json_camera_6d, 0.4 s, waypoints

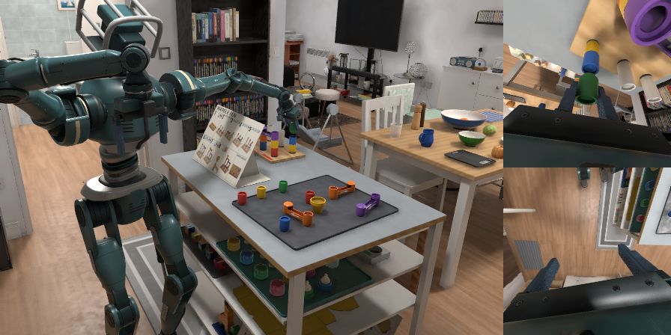R -269 -59 1066, -1 93 38, 70 -26 66, 110. L 212 -205 2165, 32 67 67, -73 -28 63, 35. Base. Camera 779, 1 -93 -38
{"right": {"position": [-0.269, -0.059, 1.066], "rotation": [-0.712, -0.270, 0.649, 0.702, -0.261, 0.662], "gripper": 0.110}, "left": {"position": [0.212, -0.205, 2.165], "rotation": [-0.607, 0.689, -0.397, -0.726, -0.276, 0.630], "gripper": 0.035}, "base": [0.000, 0.000, 0.000]}

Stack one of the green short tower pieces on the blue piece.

{"right": {"position": [-0.269, -0.059, 1.067], "rotation": [-0.712, -0.270, 0.649, 0.702, -0.261, 0.662], "gripper": 0.110}, "left": {"position": [0.212, -0.184, 2.174], "rotation": [-0.604, 0.688, -0.403, -0.726, -0.265, 0.635], "gripper": 0.024}, "base": [0.000, 0.000, 0.000]}
